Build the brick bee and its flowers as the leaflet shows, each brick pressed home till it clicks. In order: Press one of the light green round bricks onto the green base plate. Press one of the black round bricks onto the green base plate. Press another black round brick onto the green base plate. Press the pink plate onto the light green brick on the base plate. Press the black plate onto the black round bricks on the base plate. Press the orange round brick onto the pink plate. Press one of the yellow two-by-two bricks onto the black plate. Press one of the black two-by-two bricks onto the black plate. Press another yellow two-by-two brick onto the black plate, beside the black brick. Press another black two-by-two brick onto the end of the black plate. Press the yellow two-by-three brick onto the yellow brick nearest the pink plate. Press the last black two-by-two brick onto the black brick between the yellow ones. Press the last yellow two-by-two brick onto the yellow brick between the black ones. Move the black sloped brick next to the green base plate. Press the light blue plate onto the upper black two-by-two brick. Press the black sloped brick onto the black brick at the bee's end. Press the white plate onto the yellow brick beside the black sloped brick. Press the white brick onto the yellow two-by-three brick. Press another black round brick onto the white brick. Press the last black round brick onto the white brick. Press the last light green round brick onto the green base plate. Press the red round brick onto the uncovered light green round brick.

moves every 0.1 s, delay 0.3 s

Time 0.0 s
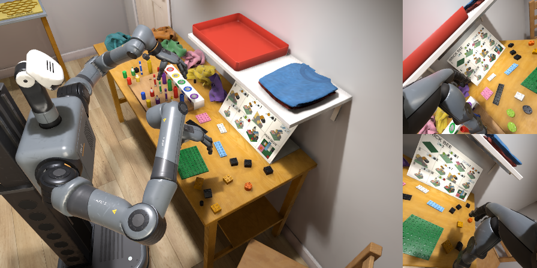C546 R491698427501600500598499519096t517487622i529606624m506607625r482607621e462666334 L465683520501600500402501481096t517513622i529394623m506393625r482393621e373688544

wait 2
Lr501511501
Lr504542495
Lr505563468
Lr504552450
Lr501524457
Lr500505478
Lr500501493
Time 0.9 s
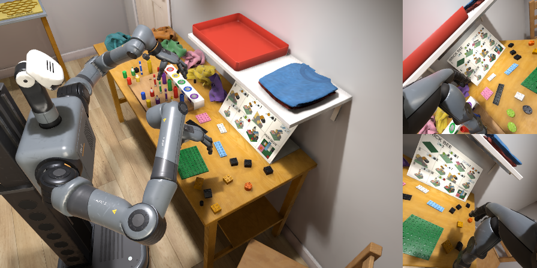C546 R491698427501600500598499519096t517487622i529606624m506607625r482607621e462666334 L465683520501600500402501481096t517513622i529394623m506393625r487449604e373688544

Lr500500495
R500497500 L500497500r500499496
R500491500e500491500 L500491500e500491500
R500483500e500483500 L500483500e500483500
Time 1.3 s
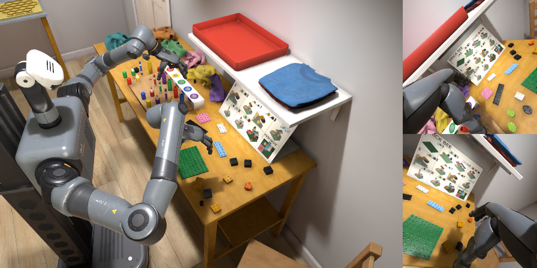C546 R490698427501600500598499519096t517487622i529606624m506607625r482607621e462666334 L465683520501600500402501481096t517513622i529394623m506393625r487461570e373688544

R499476500e500478500 L499477500e501478500
R499476500e500478500 L499476499e501478500
R500477500e500478500 L500476500e501477500
R500478500e500478500 L500478500e500477500
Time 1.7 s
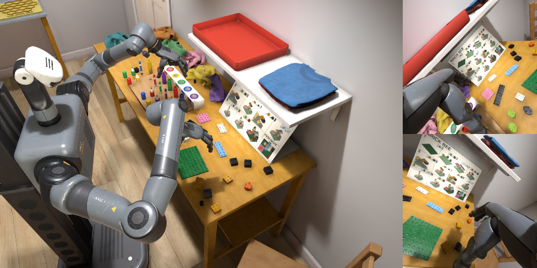C546 R491693427501600500598499519096t517487622i529606624m506607625r482607621e462660334 L465677520501600500402501481096t517513622i529394623m506393625r487460567e373682544

R500479499e500479500 L500479500e500479500
R500481499e500480499 L500481500e499480500
R500487500e500484499 L500487500e498485499
hold
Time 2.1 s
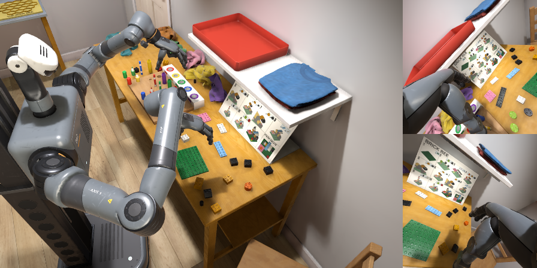C546 R490684427501600500598499519096t517487622i529606624m506607625r482607621e462652334 L465668520501600500402501481096t517513622i529394623m506393625r487460567e373675544

hold
hold
hold
hold
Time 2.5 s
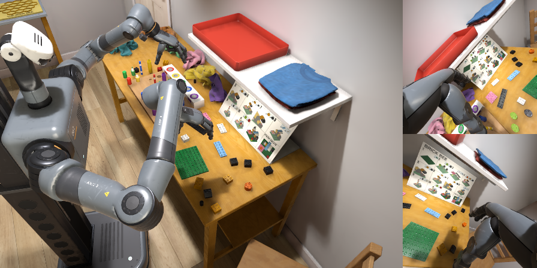C546 R490678427501600500598499519096t517487622i529606623m506607625r482607621e462646334 L465663520501600500402501481096t517513622i529394623m506393625r487460567e373669544

B500500502
B500500513
R500500500 B500500531
L499500501 B500500550
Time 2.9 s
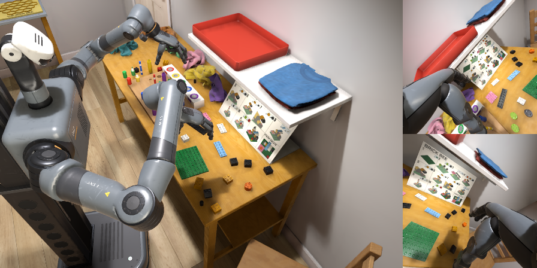C546 R490678427501600500598499519096t517487622i529606623m506607625r482607621e462646334 L465663520501600500402501481096t517513622i529394623m506393625r487460567e373669544

R499500503 B500500561
L497500502 B500500562
R499499501 B500500556
B500500543
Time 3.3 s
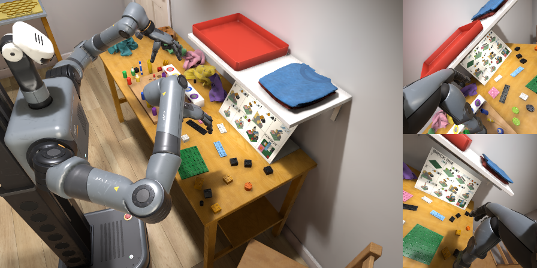C546 R489678437501600500597499526096t517487622i529606623m506607625r482607621e468646342 L457662527501600500404501473096t517513622i529394623m506393625r487460567e363668544

L501499498 B500500524
R501500498
R502500497 L503500498
hold
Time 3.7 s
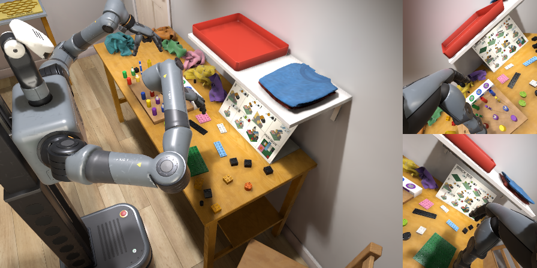C546 R483678458501600500591499542096t517487622i529606623m506607625r482607621e479646361 L435663542501600500409501458096t517513622i529394623m506393625r487460567e340669542

L500499500
hold
R499500501
hold
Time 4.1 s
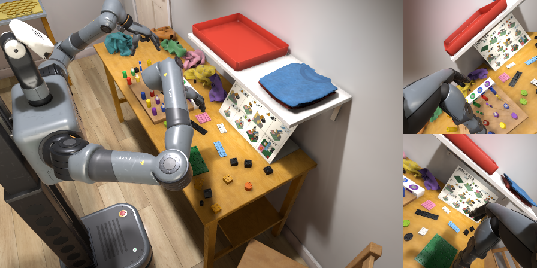C546 R483678459501600500590499543096t517487622i529606623m506607625r482607621e479646362 L435663542501600500410501457096t517513622i529394623m506393625r487460567e339668542

hold
hold
hold
L503508494t500495501i500504501m500505500
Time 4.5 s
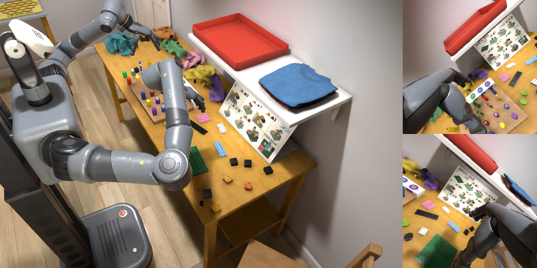C546 R483678459501600500590499543096t517487622i529606623m506607625r482607621e479646362 L435663542501600500410501457096t517513622i529394623m506393625r487460567e339669542

L508518488t500490502i499510501m500511500
L511530484500499500500t500487502i499511501m500512500
L511539484500498500500t500488501i499512500m500512500
L510545483500498500500i499511500m500512500
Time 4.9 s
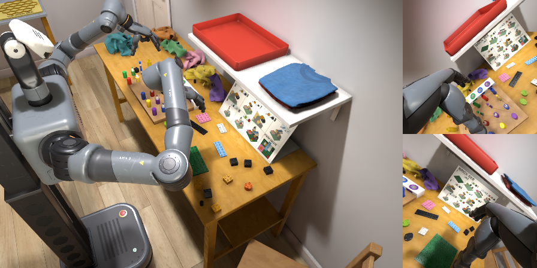C546 R483678459501600500590499543096t517487622i529606623m506607625r482607621e479646362 L436665540501600500410501457096t517511622i529397624m506396625r487460567e339669541

L510548483i499511500m500512500
L510548484500498500500t500497498i499512500m500512500
L510548484t500492499i500505500m500505500
L511547484500498499500t500489500i500505500m500505500
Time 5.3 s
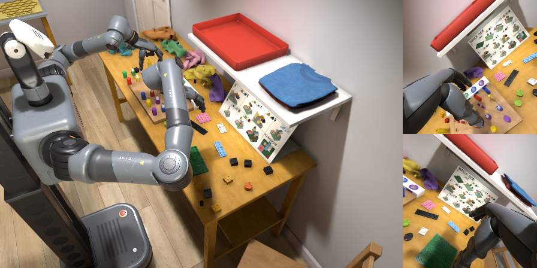C546 R483678459501600500590499543096t517487622i529606623m506607625r482607621e479646362 L440680534500600500411500454070t517497625i527411625m506410625r487460567e338673540

L510548484500498499500t500499500i500501500m500501500
L510548484500498500500t500494500i499506499m500506499r500500499
L511547484t500499500i500502500m500502500r500499500
L511548484500498500500t500495500r500500501
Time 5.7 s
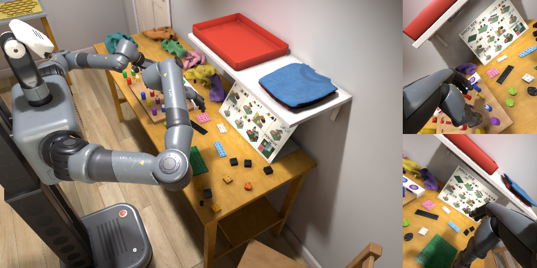C546 R483678459501600500590499543096t517487622i529606623m506607625r482607621e479646362 L445704527500600500413500452051t517489624i526421625m506421625r487460567e338680538

L510548484t500495500i500501500m500502500r500500501
L510544484500498500500t500486498i499507499m500506498r500500497
L509538485t500499500i500501500m500500499r500500499
L508529488i500497500m500497500
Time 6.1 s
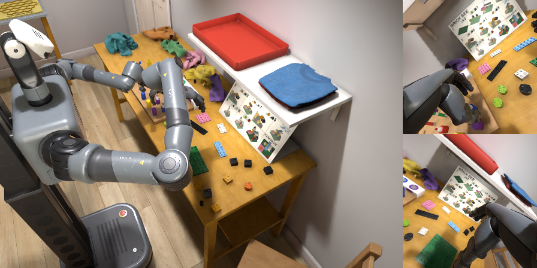C546 R483678459501600500590499543096t517487622i529606623m506607625r482607621e479646362 L449722521500600500414500450047t517487624i526424625m506423624r487459567e342687536

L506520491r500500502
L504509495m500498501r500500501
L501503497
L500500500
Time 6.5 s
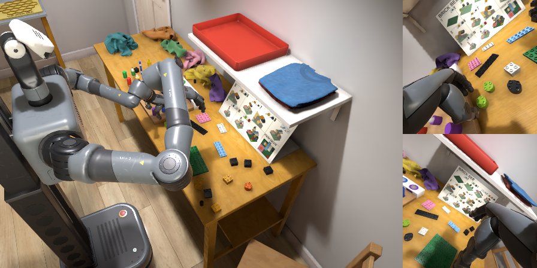C546 R483678459501600500590499543096t517487622i529606623m506607625r482607621e479646362 L454740514499600500415500448041t517482624i526424624m506424624r487460566e347698530

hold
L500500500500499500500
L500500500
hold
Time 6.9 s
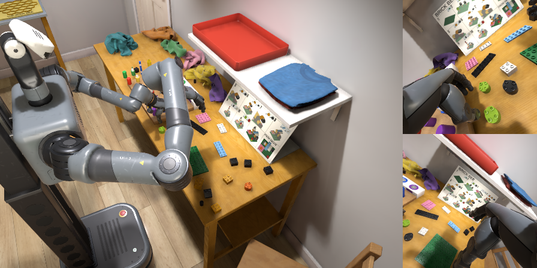C546 R483678459501600500590499543096t517487622i529606623m506607625r482607621e479646362 L454741513500600500415500448044t517484624i526423624m506423624r487460567e347698530

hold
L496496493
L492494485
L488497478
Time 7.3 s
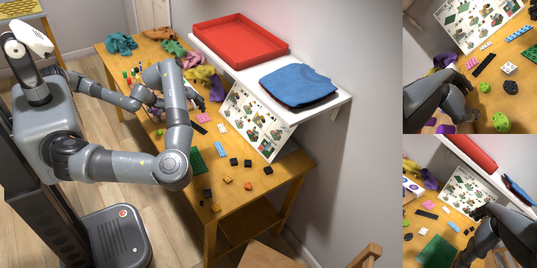C546 R483678459501600500590499543096t517487622i529606623m506607625r482607621e479646362 L454741513500600500415500447044t517484624i526423624m506423624r487460567e347699529

L486501476
L488503479
L492502484
L495501492
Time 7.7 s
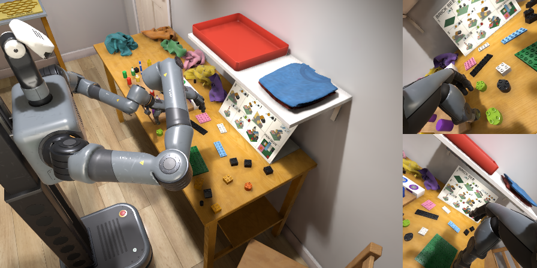C546 R483678459501600500590499543096t517487622i529606623m506607625r482607621e479646362 L451740506500600500415500447044t517484624i526423624m506423624r487460567e345700528

L498501497
hold
hold
hold
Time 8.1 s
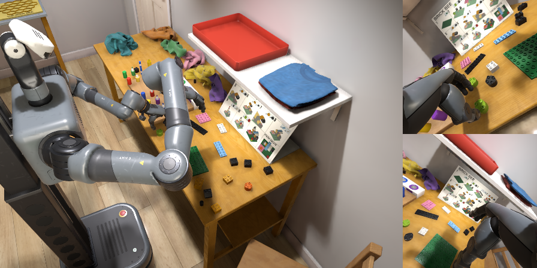C546 R483678459501600500590499543096t517487622i529606623m506607625r482607621e479646362 L447741501500600501415500447044t517484624i526423624m506423624r487460567e344702526

L498504497500501499500e498498501
L497508494
L497512495500501500500
L498514497
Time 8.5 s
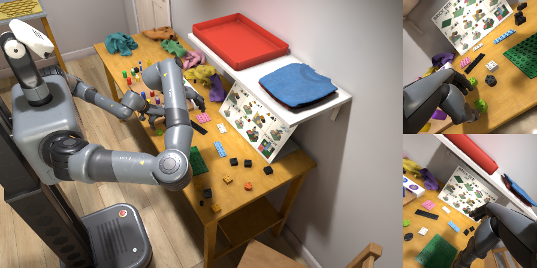C546 R483678459501600500590499543096t517487622i529606623m506607625r482607621e479646362 L447741500500600500415500448044t517484624i526423624m506423624r487460567e344702526

L499513499
L500512499
L500508499
hold
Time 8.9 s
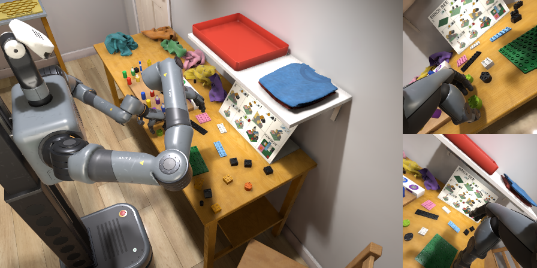C546 R483678459501600500590499543096t517487622i529606623m506607625r482607621e479646362 L446747499500600501414500449044t517484624i526423624m506423624r487460567e343703525

hold
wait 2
L500500501500501500500t500493500i500505500m500505500
L500500502500502500500t500488500i499511500m500511500
L500500501500502500500t500487500i499511500m500512500
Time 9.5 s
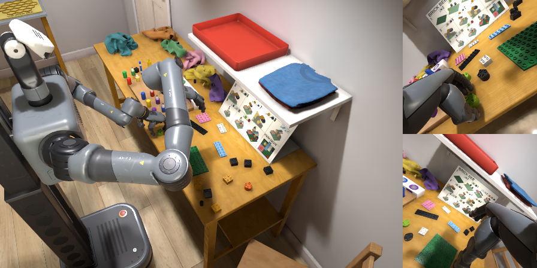C546 R483678459501600500590499543096t517487622i529606623m506607625r482607621e479646362 L446749498500600500414500449044t517484624i526423624m506423624r487460567e343703525

Lt500497500i500501500m500501500
Lt501489497i500504499m500504498r500500498
Lt502478492i499509497m500509496r500500497
Lt503472490i499514496m500514495
